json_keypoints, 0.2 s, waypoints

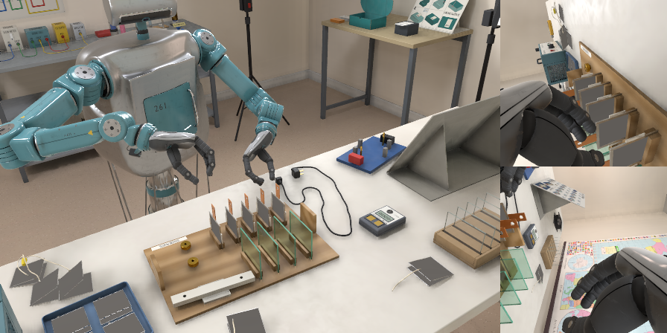R 559 -282 262, 72 -8 -69, 40 86 32, 22, tips 15 28 125, 24 65 126, 6 65 125. L 539 -25 114, 75 -33 -57, 40 92 0, 22, tips 15 -29 125, 24 -65 125, 6 -65 125. Base. Camera 1234 -867 785, -58 65 -50, 77 64 -6
{"right": {"points": [472.3, -272.5, 344.8, 550.1, -299.9, 255.2, 566.9, -264.0, 268.6], "thumb": [15.4, 28.4, 124.7], "index": [23.7, 65.2, 125.7], "middle": [6.0, 65.0, 125.5]}, "left": {"points": [449.4, 14.6, 183.3, 547.8, -5.7, 114.4, 531.2, -43.9, 114.5], "thumb": [14.7, -28.6, 124.6], "index": [23.9, -65.1, 125.3], "middle": [6.3, -65.5, 125.4]}, "base": [0.0, 0.0, 0.000]}

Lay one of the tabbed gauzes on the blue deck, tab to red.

{"right": {"points": [472.2, -272.4, 344.9, 550.0, -299.9, 255.3, 566.9, -264.0, 268.7], "thumb": [15.3, 28.0, 124.5], "index": [23.8, 64.6, 125.6], "middle": [6.0, 64.7, 125.4]}, "left": {"points": [449.7, 14.5, 181.7, 548.1, -5.5, 112.8, 531.4, -44.0, 112.9], "thumb": [14.8, -28.2, 124.6], "index": [24.0, -65.3, 125.3], "middle": [6.8, -65.3, 125.0]}, "base": [0.0, 0.1, 0.000]}
